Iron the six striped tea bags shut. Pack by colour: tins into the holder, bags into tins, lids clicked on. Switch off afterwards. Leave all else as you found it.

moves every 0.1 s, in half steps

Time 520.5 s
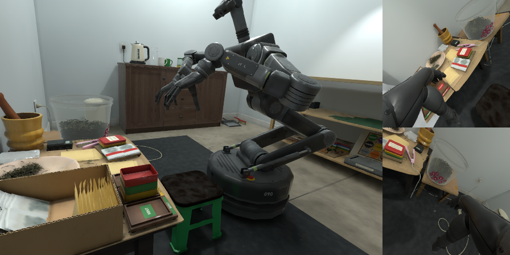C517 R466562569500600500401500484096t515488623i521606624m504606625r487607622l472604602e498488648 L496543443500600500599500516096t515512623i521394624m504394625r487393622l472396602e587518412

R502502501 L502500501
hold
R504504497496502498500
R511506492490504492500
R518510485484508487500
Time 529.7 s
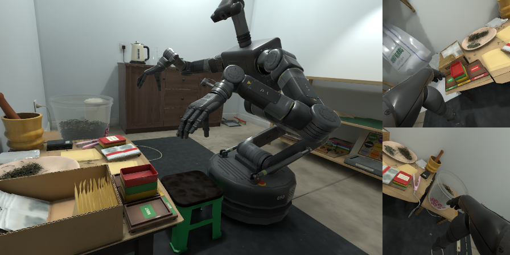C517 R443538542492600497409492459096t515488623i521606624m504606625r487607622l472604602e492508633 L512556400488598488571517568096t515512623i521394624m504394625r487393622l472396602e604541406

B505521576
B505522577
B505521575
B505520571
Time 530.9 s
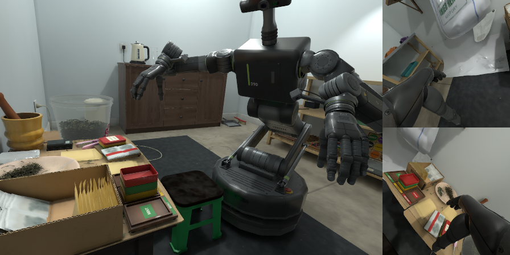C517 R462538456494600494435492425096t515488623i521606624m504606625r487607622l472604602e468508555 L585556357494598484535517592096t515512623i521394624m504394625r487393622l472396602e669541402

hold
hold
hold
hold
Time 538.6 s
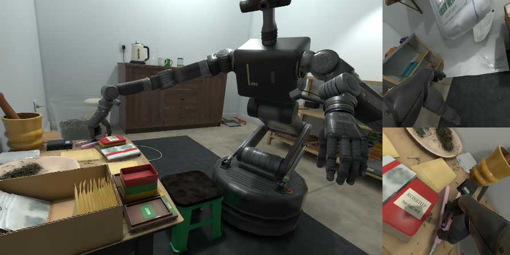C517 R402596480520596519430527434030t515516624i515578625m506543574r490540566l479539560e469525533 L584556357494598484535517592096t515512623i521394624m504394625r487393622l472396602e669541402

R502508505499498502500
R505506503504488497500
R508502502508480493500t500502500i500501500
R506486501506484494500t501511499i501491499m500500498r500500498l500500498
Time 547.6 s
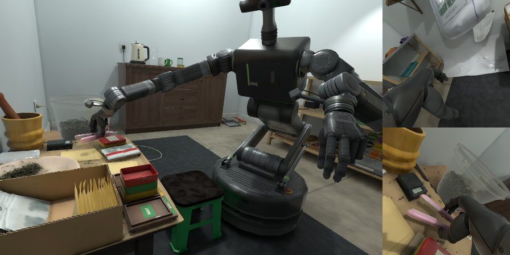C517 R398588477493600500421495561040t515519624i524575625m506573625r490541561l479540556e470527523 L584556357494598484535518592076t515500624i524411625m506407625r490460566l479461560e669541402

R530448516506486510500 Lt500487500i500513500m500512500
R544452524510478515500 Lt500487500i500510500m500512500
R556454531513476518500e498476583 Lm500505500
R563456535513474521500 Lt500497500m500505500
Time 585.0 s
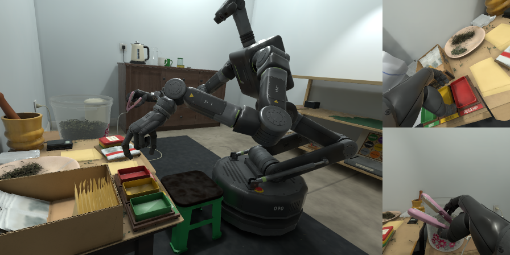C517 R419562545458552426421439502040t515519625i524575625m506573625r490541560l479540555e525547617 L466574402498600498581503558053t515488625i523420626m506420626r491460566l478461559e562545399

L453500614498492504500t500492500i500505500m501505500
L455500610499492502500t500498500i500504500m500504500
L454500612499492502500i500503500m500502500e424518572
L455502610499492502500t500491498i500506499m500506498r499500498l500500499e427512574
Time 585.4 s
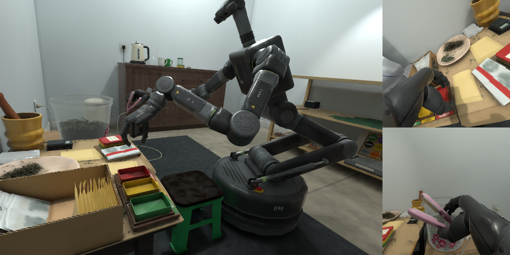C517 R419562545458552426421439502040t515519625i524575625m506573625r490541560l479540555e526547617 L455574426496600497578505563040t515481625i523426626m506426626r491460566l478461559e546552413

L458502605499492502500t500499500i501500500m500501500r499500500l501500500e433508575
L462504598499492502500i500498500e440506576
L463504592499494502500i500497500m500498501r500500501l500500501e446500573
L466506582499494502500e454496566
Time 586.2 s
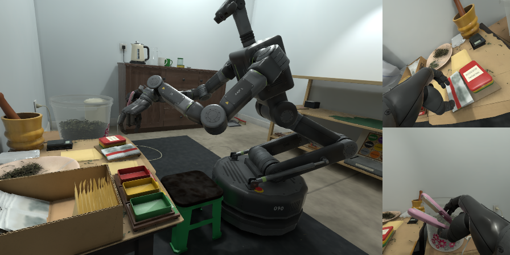C517 R419562545458552426421439502040t515519625i524575625m506573625r490541560l479540555e526547617 L441575457495600495573507569039t515480625i524426625m506427625r490460566l478461560e527552437

hold
hold
L500502500500498500500
hold
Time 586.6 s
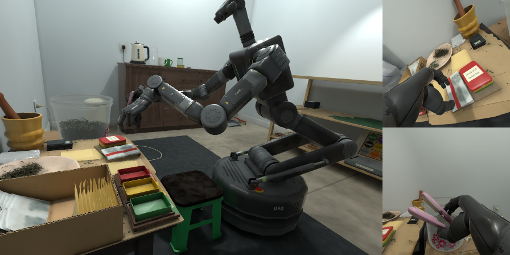C517 R419562545458552426421439502040t516519624i524575625m506573625r490541560l479540555e526547617 L441575457495600495572507569039t515480625i524426625m506427625r490460566l478461560e527552437

L498520504
Rt499504500 L493556508
L492578510
L493574508
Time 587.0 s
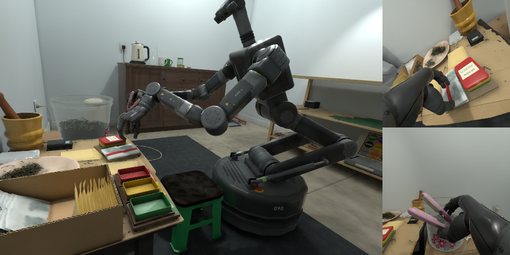C517 R419562545458552426421439502041t515518625i524575625m506573625r490541560l479540555e526547617 L440585459496600495572507569039t515480625i524426625m506427625r490460566l478461560e528554440

L495554504
L501540503
L502524501
hold
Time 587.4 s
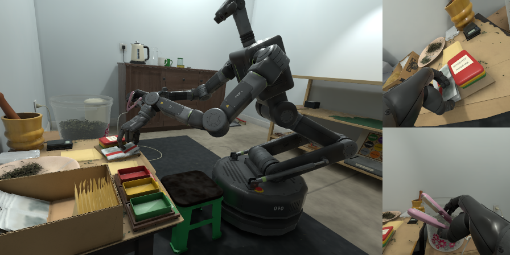C517 R419561545458552426421439502041t515518625i524575625m506573625r490541560l479540555e526547617 L439593459495600495572507569039t515480625i524426625m506426625r490460566l478461560e530556442

L503504499499500502500t500497500m500501500
L504504500t500492499i500503500m500503499r500500499l501500499
L504504502498500504500t500496500i500504500m500504500r501500500l501500500
L505502503498500504500t500496499i500502500m500502500r500500499
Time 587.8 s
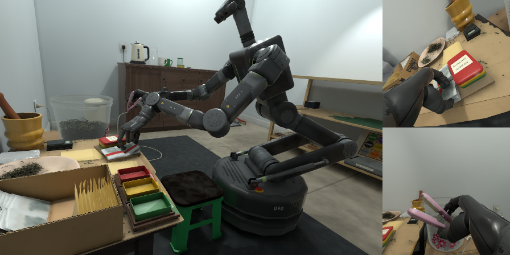C517 R419562545458552426421439502041t515518625i524575625m506573625r490541560l479540555e526547617 L440593460493600494572509569032t515475624i524428625m506428625r490460566l479461559e531557442

L505502503498500504500t500499500i500501500r500500501
L505502503496500503500t500501500
L505502503495500504500t500496500i500502500m500502500r500500499l500500499
L507502504494500506500t500499500r499500500l500501500e503502495
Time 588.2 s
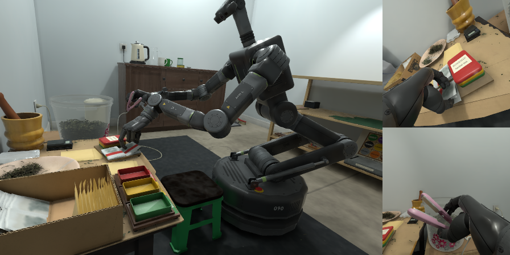C517 R419562545458552426421439502041t515518625i524575625m506573625r490541560l479540555e526547617 L440594460491599491572513569031t515475624i524429625m506429625r490460566l479461559e532557442

L507500504492500510500t500496500i500505500m500505500r499500500
L506500506491500509500t500496500r500500501l500500501
L506502506493500508500i500505500m500505500
Li500505500m500505500
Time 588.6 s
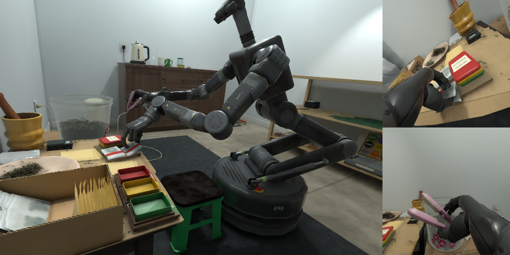C517 R419562545458552426421439502041t515518625i524575625m506573625r490541560l479540555e526547617 L441593461485598486571521568022t515471624i524434625m506433625r490460566l479461560e533558441

Lt500497499i500502499m500502499r500500499l500500499
Lt500492498i499504499m500504499r500500497l500500498
Lt501486496i499506498m499506498l501500497
Lt501487496r500500497
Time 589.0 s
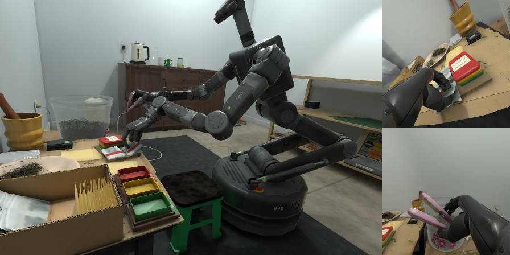C517 R419562545458552426421439502041t515518625i524575625m506573625r490541560l479540555e526547617 L441593461484598485570522568015t515467623i523437625m506436625r490460565l478461559e533559441

Li500505499r500500497l501499497
Lt500493498m500504499r500500497
L501502498502500496500t499510503i501498501m501498501r500500502l500500502
L497498496511500488500t499511503r500501503l500501503
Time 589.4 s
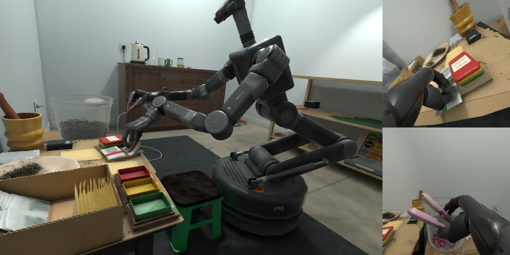C517 R419562545458552426421439502041t515518625i524575625m506573625r490541560l479540555e526547617 L441593461485598486571521568009t516462622i524438625m506439624r490460562l479460556e533558441

L494496494518500480500t499511503i500498501m501498501
L492492493522500476500m500499501r500500502l500500502
L493490492521500478500t500498500i500502500m500502500r500499502
L495490493514500487500t501491498i500503499r500499501
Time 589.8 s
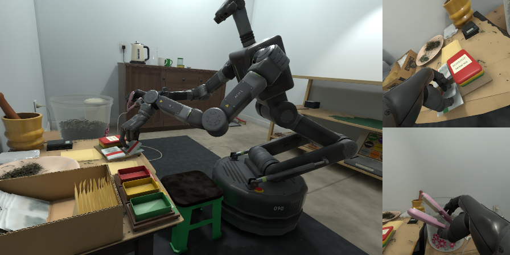C517 R419562545458552426421439502041t515518625i524575625m506573625r490541560l479540555e526547617 L440592460501600500572499569021t515473625i524437626m507437626r490460565l479461559e529555442

L496492495504500497500t501490498i500503499m500503499r500499498l500500498
Rt501505499 L499494497493500508500t500496500i500503500m500503500r500500501l501500500
L501496498483500518500t500499500i500501500m500501500r500500501
L502498501479500522500t500497499i499502499m499502499r500500498l500500499
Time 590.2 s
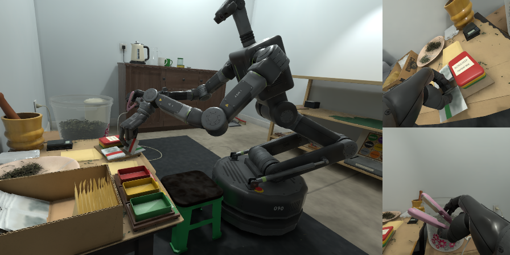C517 R419562545458552426421439502040t515519625i524575625m506573625r490541560l479540555e526547617 L440590459496600497572505569010t515465624i524440625m507440625r490460566l479461559e529555441

L504500502477500526500t500497500i500504500m500503500r499500500l500500501
L504498502477500526500t500498500i500501500m500501500l499500500
L505500503477500526500t500498499i500501500m500501500r500500499l500500499
L504500505477500526500t500499500i500502500m500503500r500500501l500500501e511506497
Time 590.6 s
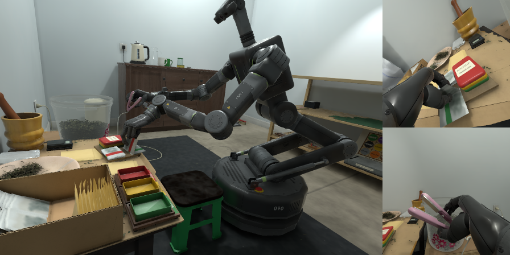C517 R419562545458552426421439502040t515519624i524575625m506573625r490541560l479540555e526547617 L439590459478595479569530566007t515463624i524442625m506441625r490460565l478461559e533558441

L505502503478500524500t500497499m500502499r501500500l501500500
L505502503478500524500t500500501i500501500m500502500r500500502l501500501
L505504503480500523500t500498500i499501500
L504502502487500516500t500495499i499503499m500503499r500499498l500500498
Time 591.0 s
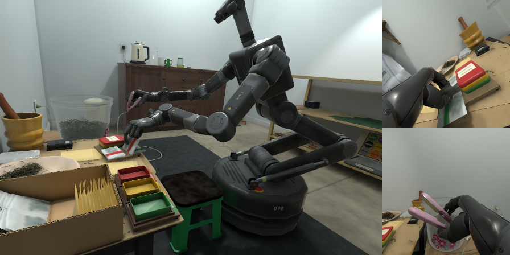C517 R419562545458552426421439502040t515519624i524575625m506573625r490541560l479540555e526547617 L440589460462586465562552559006t515464625i524442625m506442625r490460566l479461559e535560441

Lt500498500i500501500m500501500r500499500l500500501
Lt500494498i500503499m500503499r500500498l500500499
Lt500497500i500503500m500503500r500500501l500500501
Lt500494500i500505500m500506500
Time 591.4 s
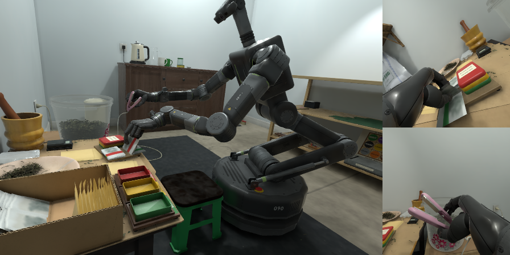C517 R419562545458552426421439502040t515519624i524575625m506573625r490541560l479540555e526547617 L440589460460584463560554558005t515463625i524443626m507443626r490460565l479461559e535560441

Lt500499500i500506500
Lt500499499i500507499m500507499
Li499508498m499509498
Lt500491498i499504499m499504498
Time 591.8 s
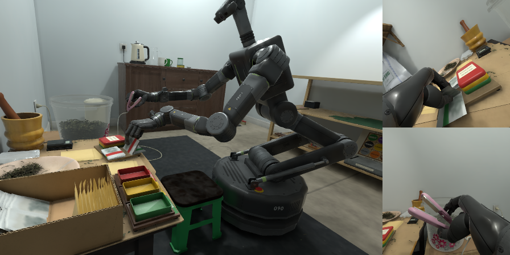C517 R419562545458552426421439502040t515519624i524575625m506573625r490541560l479540555e526547617 L440589460461584463561554558004t515467626i525448626m507448627r490459566l478461559e535560441

Lt501486497i498504498m499504497r500500498l501500498
Lr500500497
Ll501500497
Lr500500497
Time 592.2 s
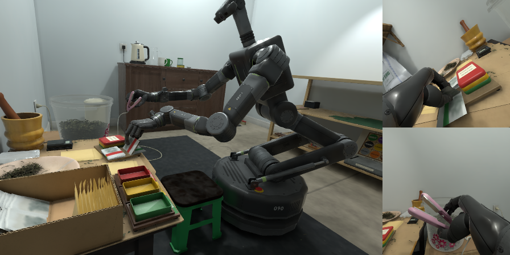C517 R419562545458552426421439502040t515519624i524575625m506573625r490541560l479540555e526547617 L440589460461584463561554558003t515465626i524447626m507446626r490459563l479461557e535560441

L500496500r500500497l500500498
L500476500502504501500l500500498
L503456499504508502500r500499498l500499498
L503446499507512504500
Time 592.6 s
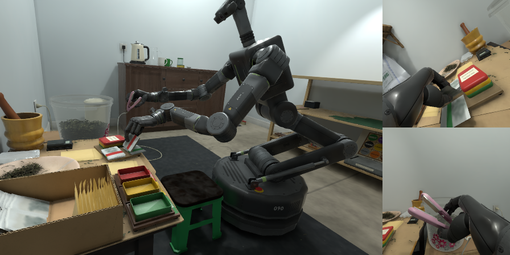C517 R419562545458552426421439502040t515519624i524575625m506573625r490541560l479540555e526547617 L440584460459584465562554557003t515465626i524447626m507446626r490459560l479460555e536560439

L504444502509516505500r500499499l500499499e502488462
L504438505512522507500e506486451
L507430508514528508500
L507430508516530509500
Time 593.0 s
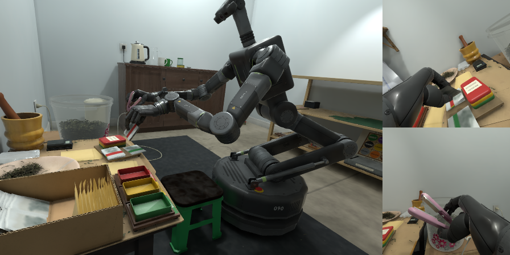C517 R419562545458552426421439502040t515519624i524575625m506573625r490541560l479540555e526547617 L440573461452585477567552553003t515465626i524447626m507446626r490459560l479460554e538557430

R502498492 L507430508517532507500
R502500462 L508432507517532507500e511474447
R502502430 L505430507518532510500e508470448
R502502417 L504432509518530510500r499500499e508472452
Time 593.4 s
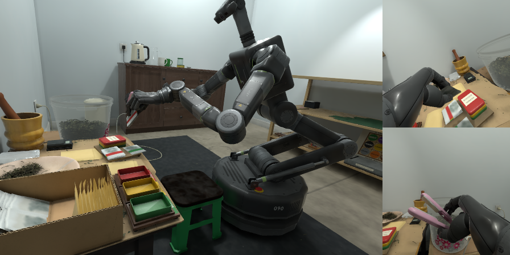C517 R419562539458552425421439502040t515519624i524575625m506573625r490541560l479540555e523548614 L441558464444583498575551542003t515465626i524447626m506446626r490459559l479459554e540552419

R503500415 L505436512516530509500e508472456
R502500417 L507444513516532509500
R502500417 L507456513517532507500
R502504417 L507464513518532508500
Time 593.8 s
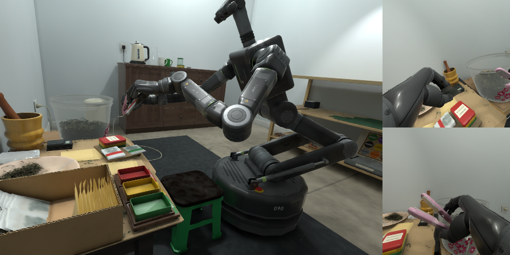C517 R420562519458552426421439502040t515519624i524575625m506573625r490541560l479540555e518549605 L442544468442578524581552529003t515465626i524447626m506446626r490459559l478459554e543547410

R502502417 L506466515518530510500
R503502415e475506445 L506468517518530510500
R502500417e477504442 L506468519516532509500
R502500417e480504437 L506470517516532509500
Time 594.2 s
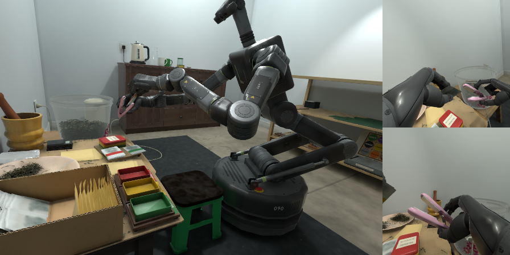C517 R420563501458552426421439502040t515519624i524575625m506573625r490541560l479540555e513551593 L443536472445570546582554516003t515465626i524447626m506446626r490459559l478459554e545542403

R502498421e485504437 L505470516516530509500
R503502440e489502450 L504478514513522505500
R502502462502502501500e495502468 L502486508510514503500
R502500483e497500485 L504494505
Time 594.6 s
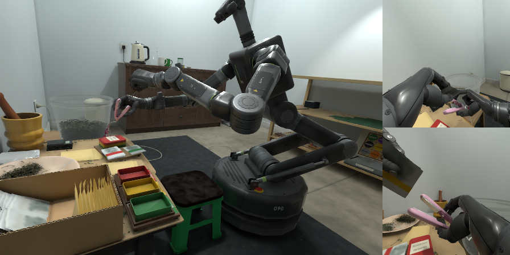C517 R421562488458552426421439502040t515519624i524575625m506573625r490541560l479540555e511552582 L444531476451562561582557508003t515465626i524447626m506446626r490459559l478459554e546536399

Rt499504500e498500495
hold
hold
hold
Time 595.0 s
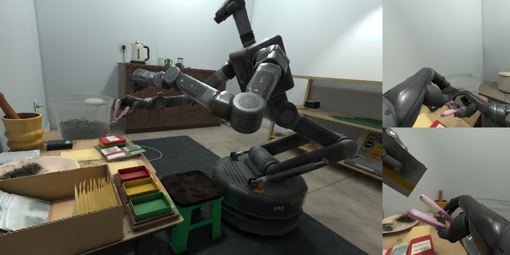C517 R421563487457552426421439502040t514519625i524575625m506573625r490541560l479540555e511552582 L444531476451562562582557508003t515465626i524447626m506446626r490459559l478459554e546536399

hold
hold
hold
hold
